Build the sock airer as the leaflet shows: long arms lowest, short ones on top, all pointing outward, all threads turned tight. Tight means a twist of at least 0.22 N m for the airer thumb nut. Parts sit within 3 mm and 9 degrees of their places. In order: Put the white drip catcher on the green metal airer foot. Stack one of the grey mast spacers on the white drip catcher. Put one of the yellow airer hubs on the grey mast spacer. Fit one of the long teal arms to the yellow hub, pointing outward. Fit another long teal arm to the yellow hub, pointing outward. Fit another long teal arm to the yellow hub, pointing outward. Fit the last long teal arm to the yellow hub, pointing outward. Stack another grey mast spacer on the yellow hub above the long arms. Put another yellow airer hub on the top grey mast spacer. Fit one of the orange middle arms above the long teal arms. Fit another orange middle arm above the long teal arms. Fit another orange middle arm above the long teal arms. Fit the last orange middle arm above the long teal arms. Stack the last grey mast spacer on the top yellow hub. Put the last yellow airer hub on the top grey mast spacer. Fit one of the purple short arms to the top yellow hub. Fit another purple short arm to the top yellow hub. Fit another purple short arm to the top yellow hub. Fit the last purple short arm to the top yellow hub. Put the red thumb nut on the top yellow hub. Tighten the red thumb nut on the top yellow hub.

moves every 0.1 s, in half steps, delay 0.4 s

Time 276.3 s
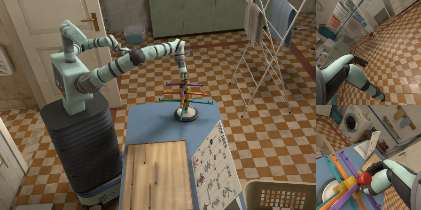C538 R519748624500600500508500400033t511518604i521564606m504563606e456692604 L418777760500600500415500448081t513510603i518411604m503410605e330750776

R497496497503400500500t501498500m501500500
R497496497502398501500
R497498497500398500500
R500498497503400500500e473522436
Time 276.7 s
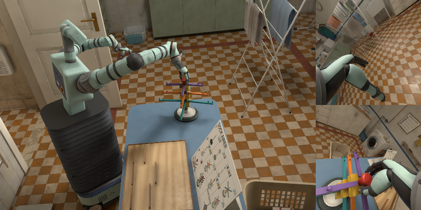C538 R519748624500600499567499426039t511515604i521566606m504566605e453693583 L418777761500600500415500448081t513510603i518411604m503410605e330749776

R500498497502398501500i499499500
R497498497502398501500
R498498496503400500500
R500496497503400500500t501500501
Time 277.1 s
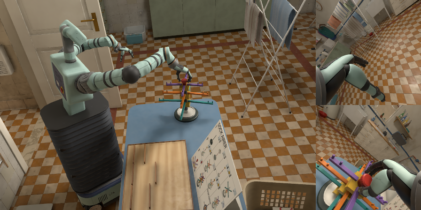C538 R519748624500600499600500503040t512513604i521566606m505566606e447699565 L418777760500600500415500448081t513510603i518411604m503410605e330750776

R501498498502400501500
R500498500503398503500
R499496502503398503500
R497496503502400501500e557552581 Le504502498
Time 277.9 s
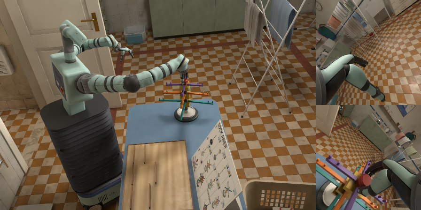C538 R519747624501600500500500600040t513513605i520565606m505566606e455711572 L418777760500600500415500448081t513510603i518411604m503410605e330750776

R492502501t500506500i500495500m500494500
Ri500495500
Rt500502499i500499499m500499499
Rt501508498i500497499m500498499
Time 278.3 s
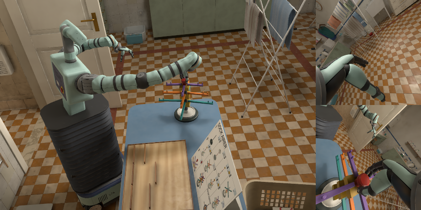C538 R519748624501600501457499590040t513513605i520565606m505566606e462719591 L418777760500600500415500448081t513510603i518411604m503410605e330750776

Rt502516496i500494499m500495498
Rt502523494i499490498m500491497
Rt503529490i499487497m500489496
Rt503528491
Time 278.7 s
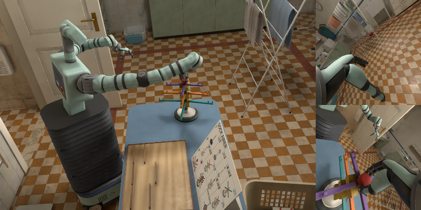C538 R519748624500600500456499590033t512516605i520562605m505561605e462719592 L418777760500600500415500448081t513510603i518411604m503410605e330750776

Rt503527491i498486496m500489496
Rt503524492i498487497m500490497
R493496502500502500500t503520494i499489498m500493498
R493496502500512500500t502518495i499491498m500494498
R493496502500526500500t502516497i499493499m500495499e494528461
R494496501500556500500t503514497i499494499m500496499
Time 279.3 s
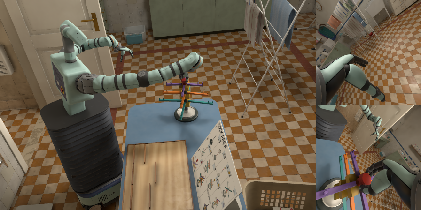C538 R519748624500600500456500590028t512519604i520560605m505559604e462719592 L418777760500600500415500448081t513510603i518411604m503410605e330750776

R494496501500586500500t504513497i499495499m500497499
R494496501501600498500t504512498m499498499e459516396
R494496501501602498500t504511498i499496499
R493496502501602498500t504513498i499495499
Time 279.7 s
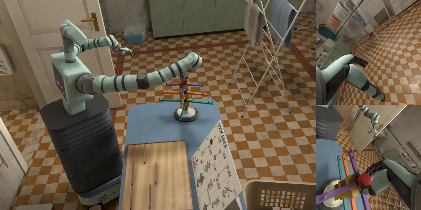C538 R519748624499600499477500597029t511518604i520560605m506559605e460723582 L418777760500600500415500448081t513510603i518411604m503410605e330749776

R495496503503602500500t504515497i499494499m500496499
R495496503503602500500t505517497i499493499m500495499
R495496506501600498500t505517496
R495496506501602498500t505516496i499492498
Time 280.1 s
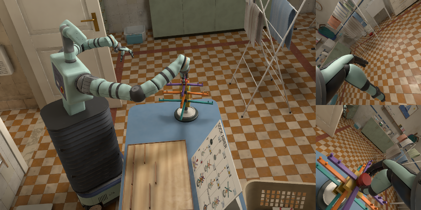C538 R519749623500600499551501586030t511518604i520560605m505559604e451722562 L418777760500600500415500448081t513510603i518411604m503410605e330750776

R496496505501602498500t505514497
R498496506501602498500t505513497i499493498
R498496506500602500500t505512498m501496499
R498496506498602499500
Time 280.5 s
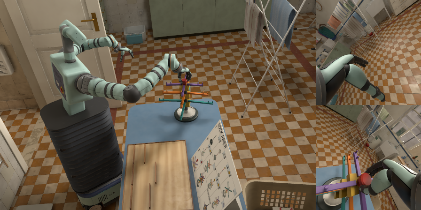C538 R519749623499600499593501537029t511518605i520560605m505560605e449717560 L418777760500600500415500448081t513510603i518411604m503410605e330750776

R498496506498602499500t506514497m500495499e533474585
R498496506497602500500
R499498507497598500500e517446598 Le503502500
R499500507497584500500i499492499e503430596 Le503504500
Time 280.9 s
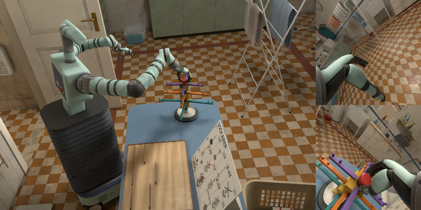C538 R519749623500600501588501453029t511518605i520560605m505560605e456715572 L418777760500600500415500448081t513510603i518411604m503410605e330750776

R498500506497572500500t506515497i499490499m501493498e489422598
R500498503500564500500i499490498e485430605 Le502494501
R502494501500546497500t501506499i499494499m500496499
R503494500500522497500t498499500i500499499m499500500
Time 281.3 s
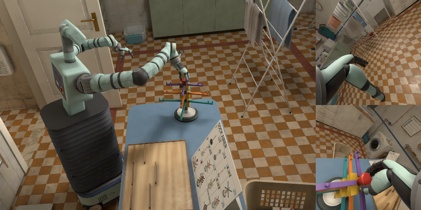C538 R518749623499600500543500410029t511519604i520561605m504560605e459704591 L417777760500600500415500448081t513510603i518411604m503410605e330750776

R503496500501500498500t499498500i500500499m499501500e496492515
R500496500501484498500t500498500i500501500m500501500e495490493
R498496499500454500500t501497500i500502500m500502500
R498496499500420500500t500496500i500503500m501503500
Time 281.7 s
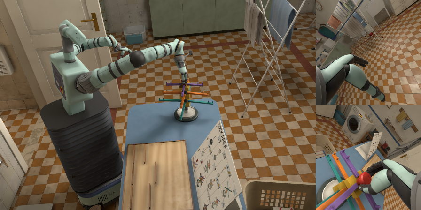C538 R518749624500600499504499400029t512520604i520563606m505561605e457694605 L417777761500600500415500448081t513510603i518411604m503410605e330749776

R497496497501402498500t500497500
R497496497501398498500i500501500
R497496497500400500500t501498500i500499500
R498496499500400500500
